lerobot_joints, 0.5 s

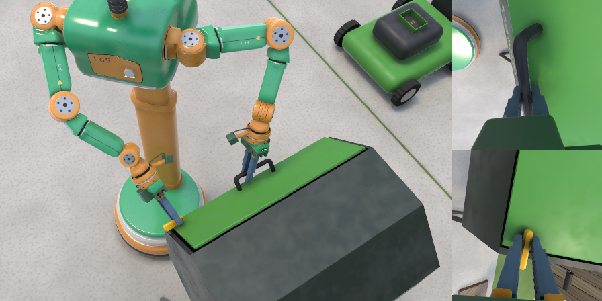R joints 61 -16 -115 57 -150 26 -29, 371 209 935, 37 61 -70, 41 57 71, 14. L joints 81 121 -134 118 -113 21 -44, 191 372 938, 38 -6 -92, 69 68 24, 14. Torso joints 944. Camera 897 411 2271, -50 -7 -86, -21 98 4
{"right_j1.pos": 61.2, "right_j2.pos": -15.8, "right_j3.pos": -115.4, "right_j4.pos": 57.3, "right_j5.pos": -149.7, "right_j6.pos": 25.6, "right_j7.pos": -28.7, "right_grip.pos": 17, "left_j1.pos": 80.9, "left_j2.pos": 120.8, "left_j3.pos": -133.7, "left_j4.pos": 117.8, "left_j5.pos": -112.8, "left_j6.pos": 20.7, "left_j7.pos": -43.5, "left_grip.pos": 17, "t1.pos": 944.2}

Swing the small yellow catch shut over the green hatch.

{"right_j1.pos": 61.3, "right_j2.pos": -15.5, "right_j3.pos": -116.5, "right_j4.pos": 56.9, "right_j5.pos": -148.2, "right_j6.pos": 24.3, "right_j7.pos": -36.2, "right_grip.pos": 0, "left_j1.pos": 79.9, "left_j2.pos": 120.8, "left_j3.pos": -132.9, "left_j4.pos": 117.6, "left_j5.pos": -111.7, "left_j6.pos": 20.7, "left_j7.pos": -44.5, "left_grip.pos": 0, "t1.pos": 944.2}
